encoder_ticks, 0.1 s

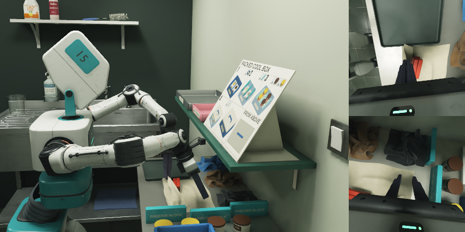R joints 109 37 -108 97 -99 69 -117, 589 -175 66, 44 0 -90, 0 -100 0, 38. L joints 116 13 -115 87 -63 75 -20, 472 38 53, 0 0 -100, 99 11 0, 2. Torso joints 252. Base. Camera 280 -1344 673, 15 96 -24, 99 -15 1
3292,2471,814,3157,922,2828,716,38,3364,2196,742,3032,1334,2899,1824,2,252,0,0,2048

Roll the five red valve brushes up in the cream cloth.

3291,2471,814,3156,923,2829,716,38,3369,2195,750,3015,1342,2915,1811,1,252,0,0,2048
